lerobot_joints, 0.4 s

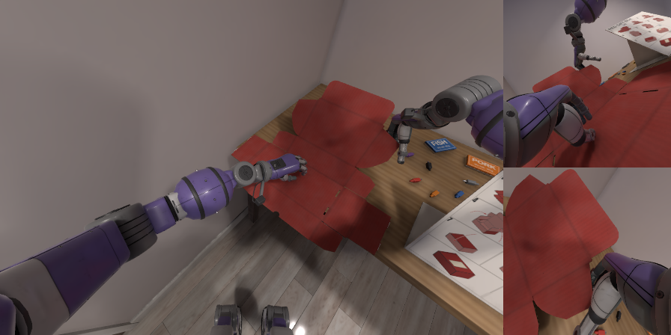R joints 83 68 -77 87 63 -59 33, 520 -419 131, -18 -5 -98, 97 -16 -17, 51, tips 13 -29 115, 20 36 107, 6 38 106, -10 36 101. L joints 51 15 -65 75 96 -15 -62, 474 -149 25, 24 -53 -82, -34 74 -58, 18, tips 15 -32 123, 21 -65 125, 4 -65 125, -12 -65 122. Torso joints 495. Base. Head 1 54. Camera 122 2 558, 58 1 -81, 2 -100 0
{"right_j1.pos": 83.0, "right_j2.pos": 67.8, "right_j3.pos": -76.9, "right_j4.pos": 86.9, "right_j5.pos": 62.7, "right_j6.pos": -58.6, "right_j7.pos": 33.3, "right_grip.pos": 53, "right_thumb_x.pos": 13.3, "right_thumb_y.pos": -29.0, "right_thumb_z.pos": 114.8, "right_index_x.pos": 20.1, "right_index_y.pos": 36.4, "right_index_z.pos": 106.7, "right_middle_x.pos": 5.7, "right_middle_y.pos": 37.8, "right_middle_z.pos": 105.6, "right_ring_x.pos": -10.2, "right_ring_y.pos": 35.8, "right_ring_z.pos": 101.2, "left_j1.pos": 51.1, "left_j2.pos": 15.0, "left_j3.pos": -65.4, "left_j4.pos": 74.5, "left_j5.pos": 95.7, "left_j6.pos": -14.8, "left_j7.pos": -61.5, "left_grip.pos": 19, "left_thumb_x.pos": 15.4, "left_thumb_y.pos": -32.1, "left_thumb_z.pos": 123.5, "left_index_x.pos": 21.0, "left_index_y.pos": -65.1, "left_index_z.pos": 125.4, "left_middle_x.pos": 4.0, "left_middle_y.pos": -64.9, "left_middle_z.pos": 125.4, "left_ring_x.pos": -12.5, "left_ring_y.pos": -64.9, "left_ring_z.pos": 122.0, "t1.pos": 494.9, "forward.pos": 0.0, "left.pos": 0.0, "turn_left.pos": 0.0, "pan.pos": 1.2, "tilt.pos": 54.5}

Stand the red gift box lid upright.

{"right_j1.pos": 82.5, "right_j2.pos": 77.5, "right_j3.pos": -74.2, "right_j4.pos": 107.2, "right_j5.pos": 65.2, "right_j6.pos": -61.8, "right_j7.pos": 40.3, "right_grip.pos": 50, "right_thumb_x.pos": 13.0, "right_thumb_y.pos": -29.2, "right_thumb_z.pos": 114.7, "right_index_x.pos": 19.3, "right_index_y.pos": 30.4, "right_index_z.pos": 106.1, "right_middle_x.pos": 5.7, "right_middle_y.pos": 37.7, "right_middle_z.pos": 105.6, "right_ring_x.pos": -10.2, "right_ring_y.pos": 35.8, "right_ring_z.pos": 101.2, "left_j1.pos": 50.7, "left_j2.pos": 14.8, "left_j3.pos": -65.3, "left_j4.pos": 74.1, "left_j5.pos": 95.9, "left_j6.pos": -14.9, "left_j7.pos": -62.4, "left_grip.pos": 41, "left_thumb_x.pos": 13.3, "left_thumb_y.pos": -10.6, "left_thumb_z.pos": 126.5, "left_index_x.pos": 20.9, "left_index_y.pos": -65.2, "left_index_z.pos": 125.4, "left_middle_x.pos": 3.9, "left_middle_y.pos": -64.4, "left_middle_z.pos": 125.3, "left_ring_x.pos": -12.5, "left_ring_y.pos": -64.8, "left_ring_z.pos": 122.0, "t1.pos": 494.5, "forward.pos": -0.1, "left.pos": 0.0, "turn_left.pos": 0.0, "pan.pos": 1.2, "tilt.pos": 54.5}
